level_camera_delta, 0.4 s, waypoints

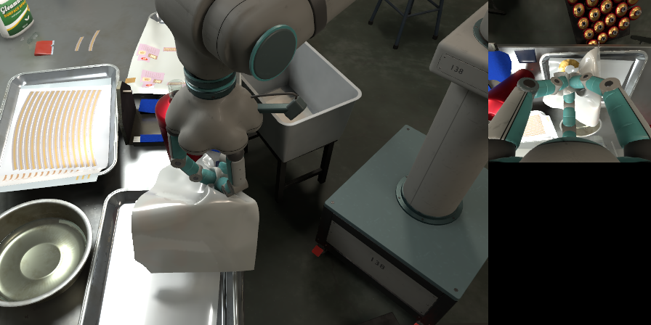R -39 505 398, 0 100 0, -49 0 -87, 2, tips 0 -11 175, 10 5 174, -10 5 174. Camera 1428, 0 76 65, 100 0 0

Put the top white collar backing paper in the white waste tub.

R620465581500499499506t500519488i477488482m525487481
